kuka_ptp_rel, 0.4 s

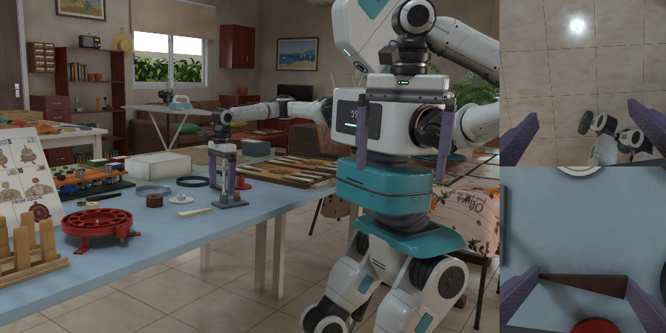R joints 59 87 -64 105 88 -86 6, 372 -479 22, 0 0 -100, 19 -98 -1, 121. L joints 145 74 -115 101 -69 115 -117, 360 420 271, 0 0 -100, 56 -83 0, 128. Torso joints 290. Base. Camera 923 1040 427, -39 -90 -20, -92 39 3

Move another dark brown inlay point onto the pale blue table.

R: PTP_REL {A1 -0.48, A2 0.04, A3 -0.34, A4 0.04, A5 -0.21, A6 0.78, A7 0.03}
R: GRIP(112.7)
